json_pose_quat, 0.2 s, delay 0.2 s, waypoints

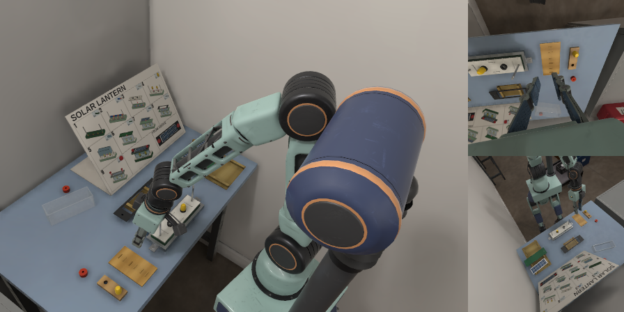R 366 182 153, 25 10 -96, -39 92 -1, 32. Base. Camera -92 490 1025, 41 -59 -70, -72 -68 15
{"arm": {"position": [0.366, 0.182, 0.153], "rotation": [0.131, -0.196, 0.972, 0.023], "gripper": 0.032}, "base": [0.000, 0.000, 0.000]}

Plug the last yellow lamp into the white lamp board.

{"arm": {"position": [0.342, 0.270, 0.141], "rotation": [0.144, -0.187, 0.971, 0.028]}, "base": [0.000, 0.000, 0.001]}
